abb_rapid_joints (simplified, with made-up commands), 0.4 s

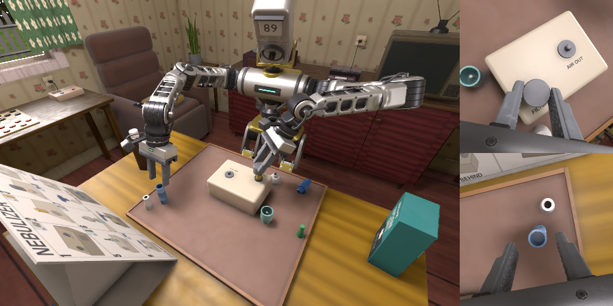R joints 109 10 -118 43 -67 75 -147, 649 -137 118, 26 -2 -97, -6 -100 0, 48. L joints 123 49 -112 110 106 -56 10, 476 126 145, 33 -38 -86, -75 -67 0, 32. Torso joints 341. Base. Camera 951 299 584, -68 -40 -62, -49 87 -3
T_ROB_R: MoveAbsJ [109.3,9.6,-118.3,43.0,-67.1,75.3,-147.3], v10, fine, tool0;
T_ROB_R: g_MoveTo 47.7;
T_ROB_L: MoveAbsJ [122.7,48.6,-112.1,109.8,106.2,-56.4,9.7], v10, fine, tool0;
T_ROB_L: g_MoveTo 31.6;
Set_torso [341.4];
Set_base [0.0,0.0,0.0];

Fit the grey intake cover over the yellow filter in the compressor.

T_ROB_L: MoveAbsJ [120.1,49.0,-113.4,111.1,103.0,-54.1,10.7], v80, fine, tool0;
T_ROB_L: g_MoveTo 21.2;
Set_base [-0.2,0.0,0.0];
